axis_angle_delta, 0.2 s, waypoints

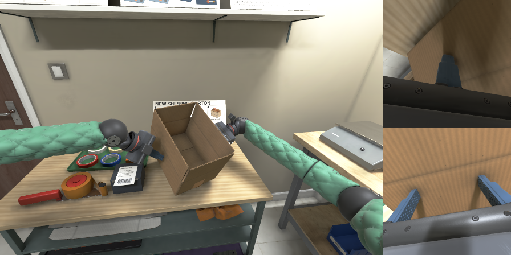R 840 -53 170, -49 86 -15, 74 51 43, 108. L 718 136 170, 40 -57 -71, 62 -40 67, 0. Base. Camera 156 3 573, 90 1 -44, 2 -100 0

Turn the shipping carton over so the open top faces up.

right position: -0.2 0.5 -6.9; rotation: -0.63 0.78 0.01 24.7; gripper: 10.8
left position: 0.2 -0.3 -6.9; rotation: -0.16 -0.53 -0.83 1.1
base: 0.0 0.0 0.1
